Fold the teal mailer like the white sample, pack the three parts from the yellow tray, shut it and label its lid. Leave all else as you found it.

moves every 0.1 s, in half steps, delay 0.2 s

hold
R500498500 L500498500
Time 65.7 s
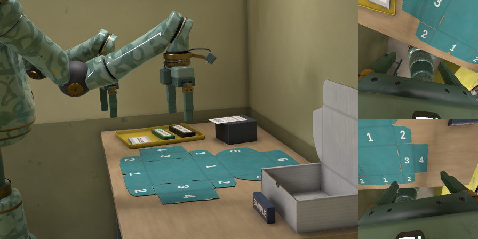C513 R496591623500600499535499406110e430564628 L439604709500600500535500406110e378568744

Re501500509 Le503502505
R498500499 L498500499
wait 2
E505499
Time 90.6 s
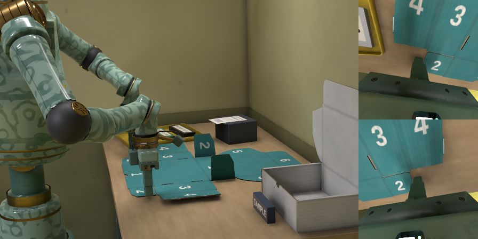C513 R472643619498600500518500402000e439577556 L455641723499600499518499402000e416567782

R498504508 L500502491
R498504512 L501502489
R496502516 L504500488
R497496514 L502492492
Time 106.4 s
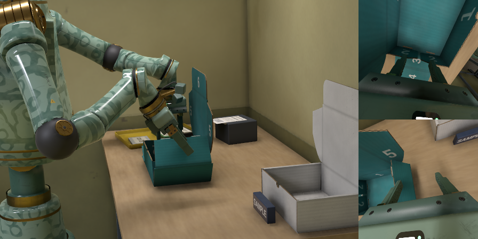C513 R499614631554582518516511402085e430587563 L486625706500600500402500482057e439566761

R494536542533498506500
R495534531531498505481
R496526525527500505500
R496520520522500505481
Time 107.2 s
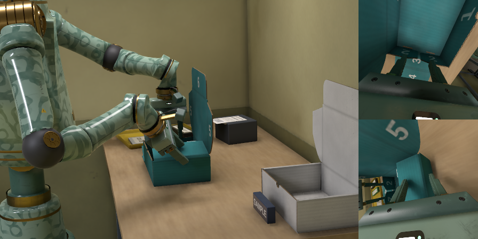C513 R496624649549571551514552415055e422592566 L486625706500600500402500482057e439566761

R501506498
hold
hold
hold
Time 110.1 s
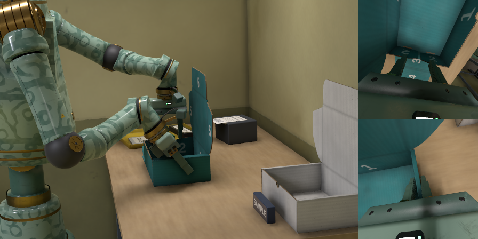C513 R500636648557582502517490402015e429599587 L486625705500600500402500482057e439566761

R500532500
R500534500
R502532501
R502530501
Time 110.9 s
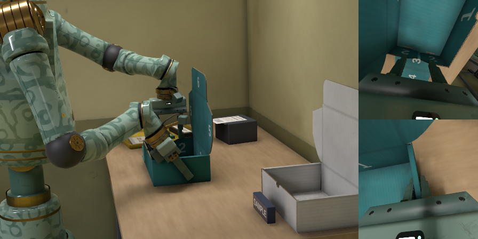C513 R499640648555584502517492402013e430598586 L486625705501600500402500482057e439566761

R506520489476500490500 L494450537500464500460
L493468548500450500478
L492482557499440502500
R504520500501502494490 L492490562499434502500
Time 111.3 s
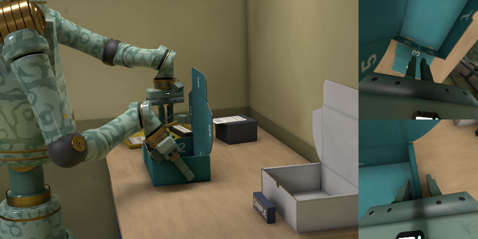C513 R500640646557582491518478404041e430599590 L483618711500600499407500463000e438561766

R503516506515502497500 L492496562501432503500
R502510513528502499500 L491500559501432503500e468492535
R502508508522502496500 L492504557500432500500
R504508502510502494500 L492508554500434500500
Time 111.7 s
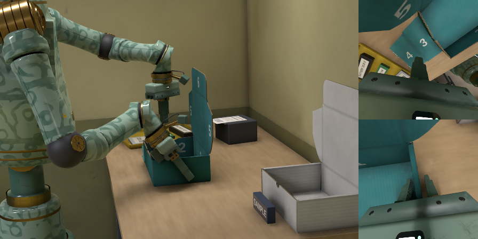C513 R499640647555583497518485403031e430599589 L481616724500600499435499424000e432557776

L492510553500434500500
L492514550501434503500
L492528550501440503500
L493546548500446500500
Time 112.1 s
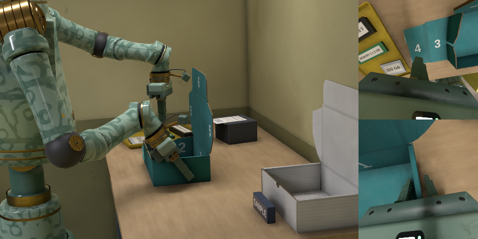C513 R499640648555583503518491402031e429599586 L479617736500600499479499402000e425556783

L494570542500460500500
L494584533500474500500
L497558519500488500500
hold
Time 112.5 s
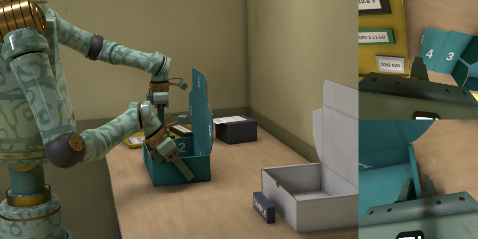C513 R499640648555583502518491402031e429598586 L478629745499600499514499401000e419558785

hold
L501500498
hold
hold
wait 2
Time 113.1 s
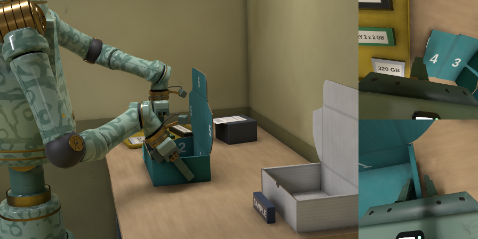C513 R499640648555583502517491402031e429598586 L477634747500600499517499402000e418561785

hold
L503500499
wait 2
L501500498
hold
L501504498
L502522501
L504542502
L503542499
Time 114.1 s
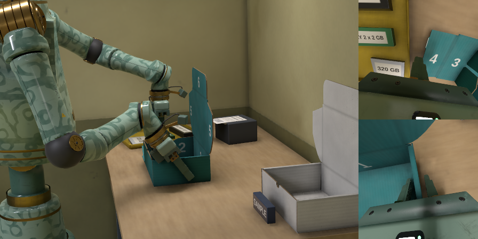C513 R499640648555583502517491402031e429598586 L478634746500600499517499402000e418561784

L501528494
L503514490
L504502488
L503488490
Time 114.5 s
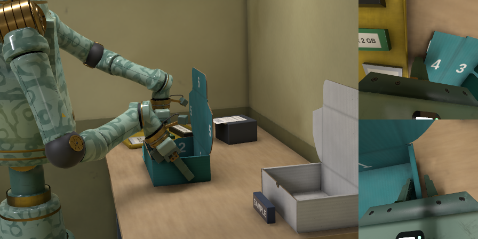C513 R499640648555583502517491402031e429599586 L478642746499600499517499402000e419565782

L501476489
L503464486
L505454482501500498510
L506444480503500490500
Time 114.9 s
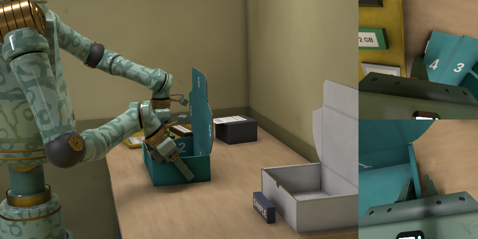C513 R499640648555583502517491402031e429599586 L478640745500600499517499402000e419564782

L507438479503500481525
L507440479503500472500
L509444478504500466525
L510448473505500464500
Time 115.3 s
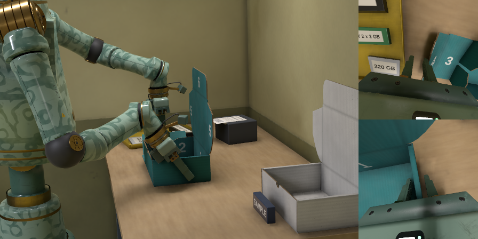C513 R499640648555583502517491402031e429598586 L479629741507600501517500401030e419560784

L510450469506500463525
L512456464506500463500
L514466457505502464507
L514480444497500467500
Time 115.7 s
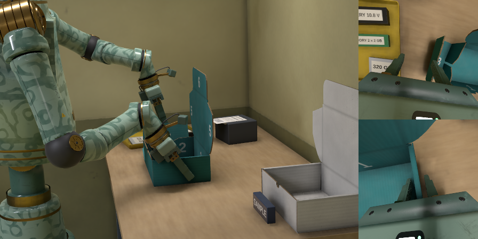C513 R499640648555583502517491402031e429598586 L481617736532594505517500402079e415558788

L514494431487500468500
L514508422477500479500
L514518422469500490500
L514526431464500495500
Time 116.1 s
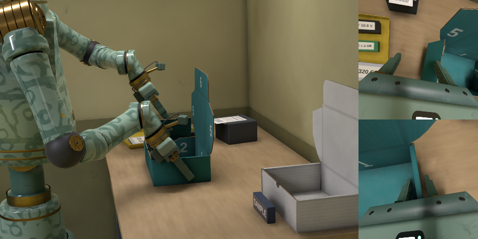C513 R500640648555583502517491402031e429598586 L484612725555583504517494402086e415564785

L509530444466502496500
L506534458467502494500e481518497
L505534469469502495480
L504526475472500497500
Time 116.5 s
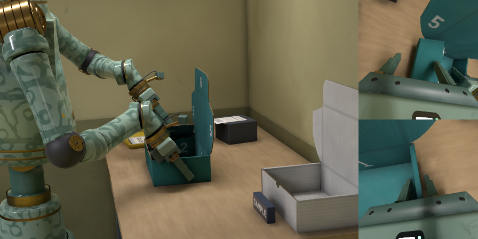C513 R500640648555583502517491402031e429599586 L486617711561578485517469406086e414571780

L505518478477500497488
L503514481485500499500
L503514486
L502510492497502501500
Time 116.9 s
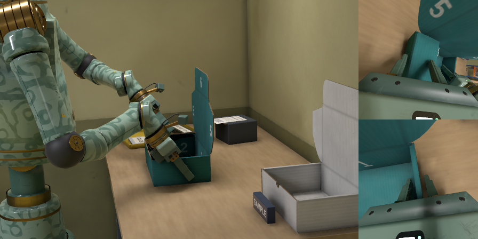C513 R500640648555583502517491402031e429598586 L487622704564571469515450415055e411574780

hold
L499504502502500501500
hold
hold
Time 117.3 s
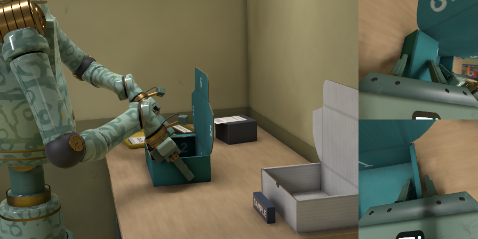C513 R500640647555583502517491402031e429599586 L488623702564569466514446417056e410575779

hold
hold
L512510499518502505500
L522518498535504507500
L524518497544504507500
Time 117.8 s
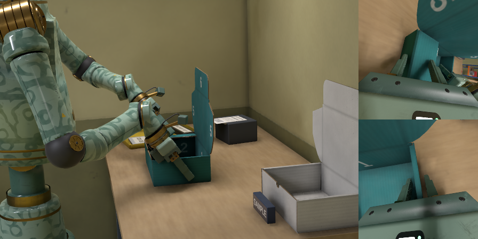C513 R500640648555583502517491402031e429599586 L488624702564570468515448416056e410576779

L516518499544502507495
L512518502542500506500e548506453
L512518502539500507500e543504453
L510518503539500507500e537508452
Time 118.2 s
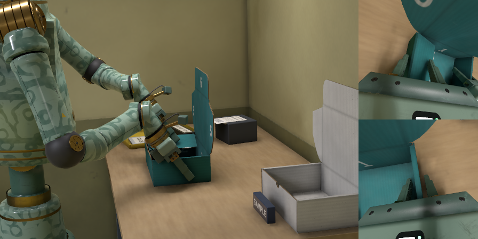C513 R500640647555583502517491402031e429599586 L492627701559580489514475404051e420577771

L506520506537500506493e529510454
L504520509534500504500e521510461
L502520513528500503497e514508469
L500520513521500502500
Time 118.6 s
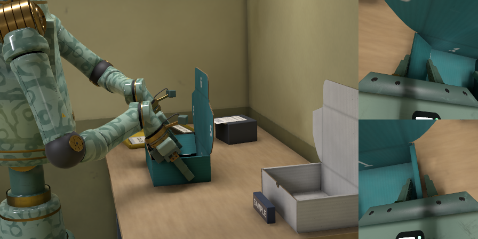C513 R500640647555583502517491402031e429599586 L493631702556582511515504401044e428578761

L500518513516500504490
L499510515510498503494
L499508515506498501490
L500504513504500502477
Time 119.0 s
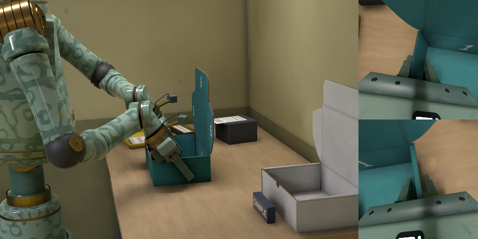C513 R500640647555583502517491402031e429599586 L493634705554581523514518403032e430580756

R502512501 L500500509500500500500
L501500503496498500500
L502500501494498499500
L504506502494498499500
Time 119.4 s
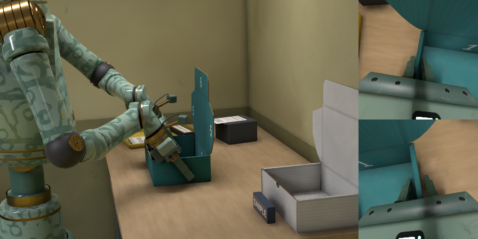C513 R500640648555583502517491402031e429599586 L492634707554581522514517402018e429580758

L504512502494498499500
L503522504496498498495
L503530504498498499500
L501536503
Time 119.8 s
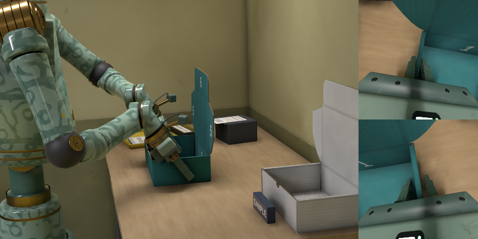C513 R500640648555583502517491402031e429599586 L493634706555582516515510402015e428579760

L499536502
L499532502503500504500
L502532501
L502530501
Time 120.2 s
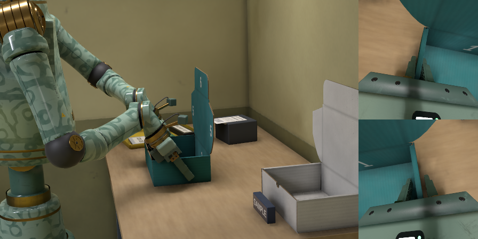C513 R500640648555583502517491402031e430599586 L493638707555582515515508401014e427580760

L504528502
hold
hold
R494466499510502498509e493498483 L501522512520500497528e507506483
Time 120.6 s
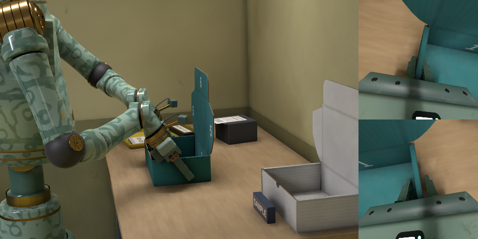C513 R500640648555583502517491402031e430599586 L492639707553583515515508402014e427580760

R484420501519504499500e489498478 L499520520532500499500
R483386498517504498500e492500494 L499520515528500499500
R481386492506502501529 L499512506509500496500
R470430466498500512500 L493470492478498491500
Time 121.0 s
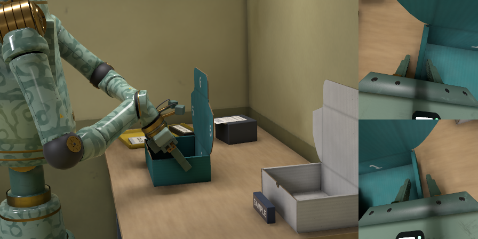C513 R497629647555583508516499401040e429598584 L492639708551582525514521403042e429580758

R456476434496498525500 L486420479457498486500
R444498414495498531500e467496460 L485380481466498487500e487470554
R440502407495498531500e470490455 L484382492487504495500e506464535
R442504408494500533500e472486451 L488424519507526513500
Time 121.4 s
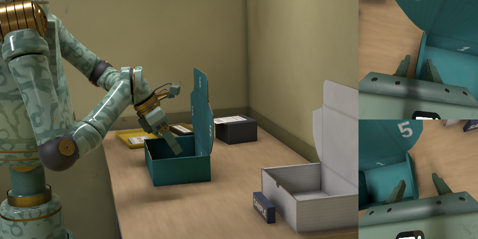C513 R490617638545589508517500401069e425600584 L490628706554583511516503401042e426579763

R445506412493500535500e483476439 L488474544519550528500
R444504414493498535500e500452407 L486496556522564535500
R440502412494498533500e501436392 L483498557523566537500
R440500409496498534500e492430400 L484496555523564537500
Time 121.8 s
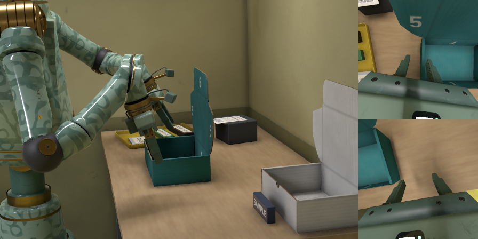C513 R478618619523597504517500402069e420596573 L487616712546589504491509401042e427569772

R445500416496498534500e486436420 L483496557523564537500
R466500448e491458452 L483496561523566537500
R486500479498500508500e499482481 L483496561525566538500
Re503494495 L485496562525564538500
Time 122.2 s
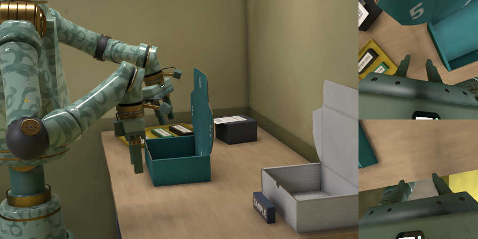C513 R467618601501600501519501402069e418583553 L484615724522597504443516420042e427558779

R500498500499500502500 L486496565523562537500
L490496574520554531500
L498494585516540525500
L511496603511522517500e483496516
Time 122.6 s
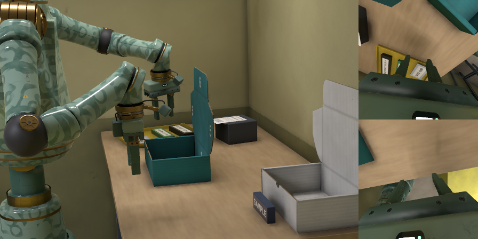C513 R466618601499600500519500402069e418581551 L481614737500599515410506457042e430553780

L522498616
L533502622504498502500
L540506621503492499522
L539518618501490498500
